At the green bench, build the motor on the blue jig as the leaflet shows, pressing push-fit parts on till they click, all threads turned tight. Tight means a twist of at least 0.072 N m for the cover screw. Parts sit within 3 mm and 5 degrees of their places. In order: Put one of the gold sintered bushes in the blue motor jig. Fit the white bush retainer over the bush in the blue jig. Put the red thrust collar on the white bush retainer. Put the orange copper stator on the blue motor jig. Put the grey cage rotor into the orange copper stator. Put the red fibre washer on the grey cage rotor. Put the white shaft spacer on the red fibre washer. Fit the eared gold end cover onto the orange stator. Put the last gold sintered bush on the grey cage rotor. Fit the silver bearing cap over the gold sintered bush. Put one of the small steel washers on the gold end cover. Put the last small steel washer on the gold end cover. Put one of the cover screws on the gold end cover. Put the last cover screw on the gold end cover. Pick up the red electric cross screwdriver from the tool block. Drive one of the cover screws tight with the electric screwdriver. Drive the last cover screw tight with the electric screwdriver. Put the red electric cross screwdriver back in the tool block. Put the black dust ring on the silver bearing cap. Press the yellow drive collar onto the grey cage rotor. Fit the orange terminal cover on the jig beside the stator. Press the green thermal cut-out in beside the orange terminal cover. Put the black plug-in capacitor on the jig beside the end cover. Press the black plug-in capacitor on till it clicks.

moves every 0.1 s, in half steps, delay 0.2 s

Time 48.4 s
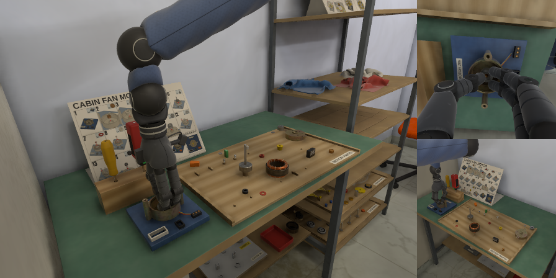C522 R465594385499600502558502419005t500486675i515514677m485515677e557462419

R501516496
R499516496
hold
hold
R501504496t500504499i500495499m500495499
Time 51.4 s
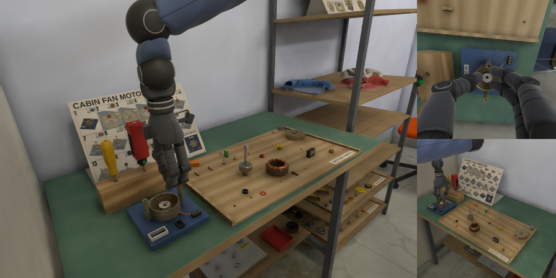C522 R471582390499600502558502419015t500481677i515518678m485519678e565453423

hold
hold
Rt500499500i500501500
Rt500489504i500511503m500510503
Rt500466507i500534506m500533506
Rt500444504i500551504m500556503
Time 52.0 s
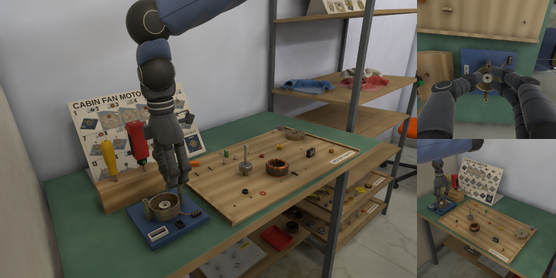C522 R471582390499600502558502419016t500480677i515518678m485519678e565453423

Rt500441496i500559497m500559497
Rt500459493i500542494m500541494
Rt500480494i500523494m500520494
Rm500507497
hold
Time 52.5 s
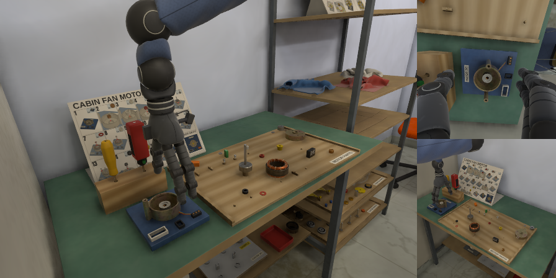C522 R471582390499600502558502419152t500411678i515586680m485586680e565453423

R499496497
R499490497
R499484496t500505500i500496500m500496500
R501478498t500513500i500488500m500488500
R502474501i500489500m500488500
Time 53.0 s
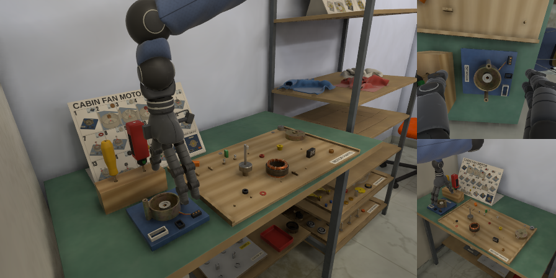C522 R471581390499600502558502419152t500408677i515590678m485590678e565452423

R507472505t500510499i500490499m500489499
R511470506t500507499i500490499m500489499
R517470513t500506500i500489500m500489500
R521472518t500506500i500488500m500488500
R527474525t500507500i500487500m500487500
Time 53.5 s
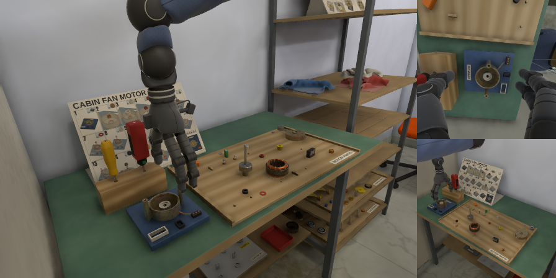C522 R472575391498600502558502419124t500425677i515572678m485571678e569448425

R530478528t500508500i500488500m500488500
R537482533t500508500i500488500m500487500
R538486535t500508500i500488500m500487498e542488513
R541490539t500509500i500488496m500488494e546490515
R542492537t500509500i500488490m500488488e543496511
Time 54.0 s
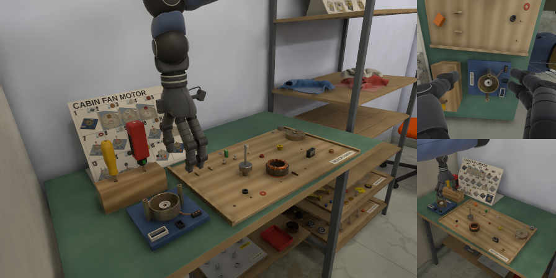C522 R481569399498600502558502419095t500436677i515554678m485552678e580444429

R542496537t500510500i500487483m500487485e548494513
R542500537t500509500i500489487m500489489e543500509
R539494540t500511493i500489492m500490494
R542502537499500497500t500512488i500490498m500491498
R541498539t500512484i500489499m500488499
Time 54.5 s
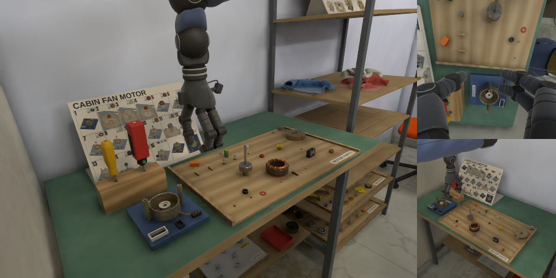C522 R492569410499600502558502419061t500450677i515533662m485532661e592442432

R542504537t500512488i500493500m500494500
R542502537t500509493i500495500m500495500
R541502539t500507498i500496500m500497500
R539502538t500506500
R539502538t500505500e543496505
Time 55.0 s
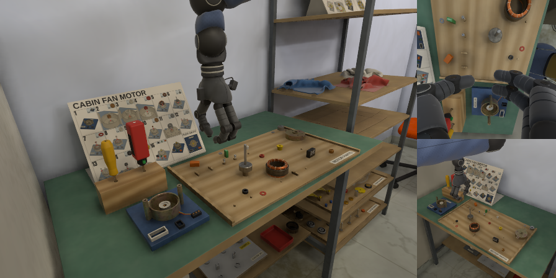C522 R504570421499600501558501419030t500469658i515522660m485521660e605442434

R542502537t500507500i500499500
R542502537t500506500
R540506536t500505500
R539506538500500500500t500501499i500498499m500499499
R541508539t500502499i500497499m500497499
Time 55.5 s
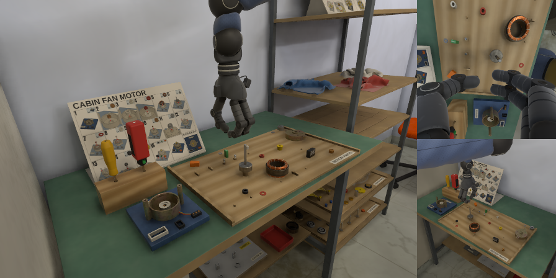C522 R515571432500600501558501419019t500478659i515519660m485519660e616442435

R539508538t500501500i500499500m500499500
R540510536i500501501m500501501e530502500
R540514536
R538516535i500501500m500501500
R539520533500500500500
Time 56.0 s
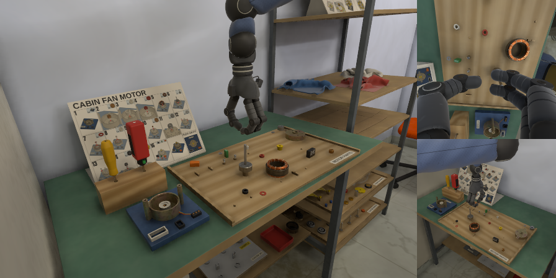C522 R526574443500600501559501419016t500480658i515518660m485518660e625443435

R535522532
R534528529
R531530526
R524530522
R519532518
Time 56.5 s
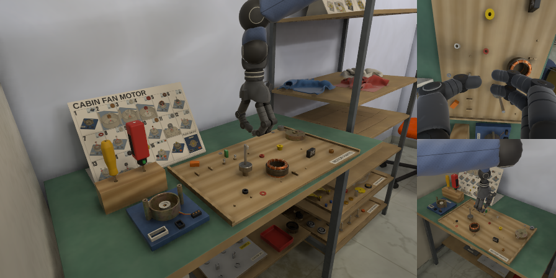C522 R536581453500600500559500419016t500480659i515518660m485518660e632447435

R515530512
R511528506
R507526505500500500500
R504524501e489516502
R501520498e489508500
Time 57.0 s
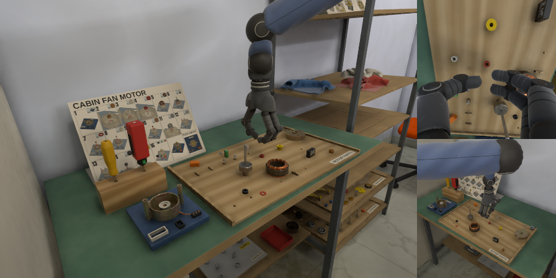C522 R541590457500600500559500419016t500480659i515518660m485518660e633452435

R501514498e494508500
R501510498e496514501
hold
R499498497
hold
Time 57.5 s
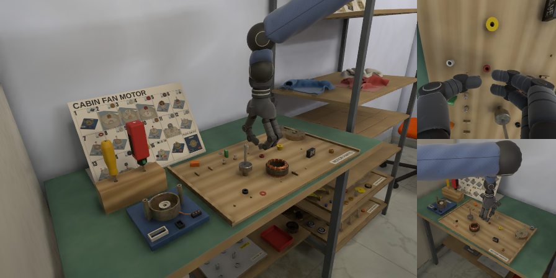C522 R541596457500600500559500419016t500480659i515518660m485518660e632454435

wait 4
R499496496
hold
hold
hold
R501506498
R501516496
R501526496
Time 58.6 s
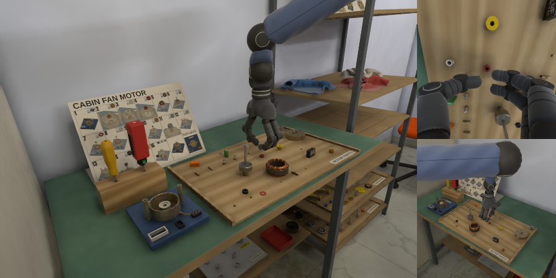C522 R541596457500600500559500419016t500480659i515518660m485518660e632454435

R501530496
R501528496
R499522497
R499516497
R499510497
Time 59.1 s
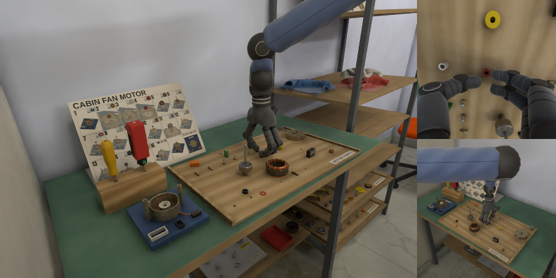C522 R541603457500600500559500419016t500480659i515518660m485518660e630459435

R501504498
hold
hold
hold
Rt500505500i500495500m500495500
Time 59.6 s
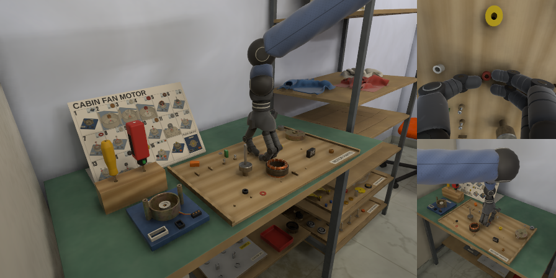C522 R541606457500600500559500419016t500480659i515518660m485518660e630460434

hold
Rt500505500i500495500m500495500
Rt500499500i500499500m500495500
Ri500500499m500495500
Rm500495500
Rt500501500i500499500m500501500
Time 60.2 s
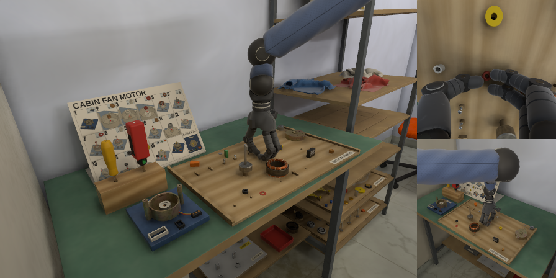C522 R541606457500600500559500419009t500483659i515515661m485512660e630460434

Rt500503499i500497499m500500499
Rt500504500i500497500m500497500
Rt500502499i500499499m500499500
Rt500503498i500497498m500499499
Ri500497498m500500499
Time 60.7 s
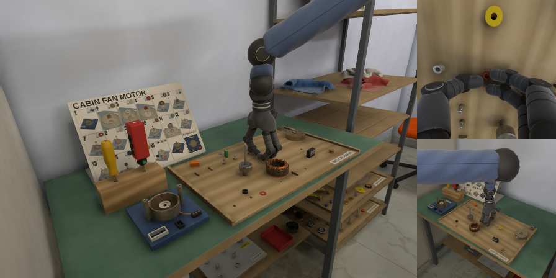C522 R541606457500600500559500419006t500483659i515516661m485508660e630460434

Rt500503498i500496498m500499499
Rm500499500
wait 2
R499482496
R498466495
R494448493
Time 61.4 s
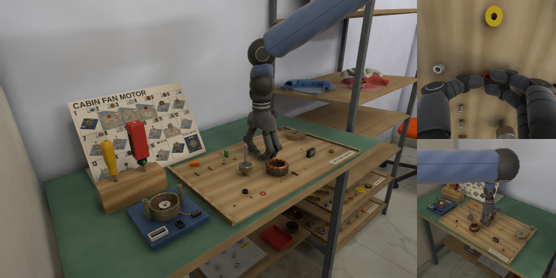C522 R541606457500600500559500419006t500483659i515516660m485507659e630459434

R490438488e499468502
R479424477501500498500
R464418464
R447422447
R432434435
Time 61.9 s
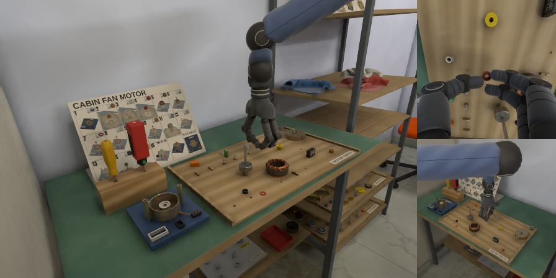C522 R538590454500600501559501419006t500483659i515516660m485507659e631450435

R424448428e440480501
R420460422e430486500
R417472418e424494498
R417480418e419498496
R419486419e419506494
